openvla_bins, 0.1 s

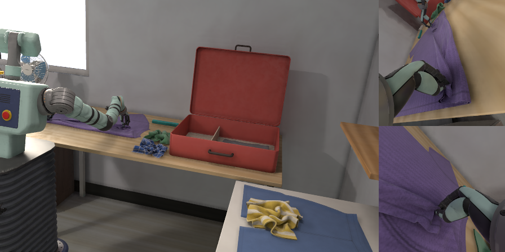R -417 -2 2235, -8 95 31, 41 -25 88, 0, tips 13 37 102, 14 49 105, 3 47 104. L -924 -55 2276, -8 95 31, -99 -4 -15, 0, tips 9 -40 101, 18 -41 104, 3 -48 105. Base. Camera 748, 8 -95 -31

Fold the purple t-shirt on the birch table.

128 128 128 128 128 128 0 127 118 132 128 135 130 128 133 130 127 129 128 128 128 128 0 128 140 132 128 119 130 128 122 130 128 128 128
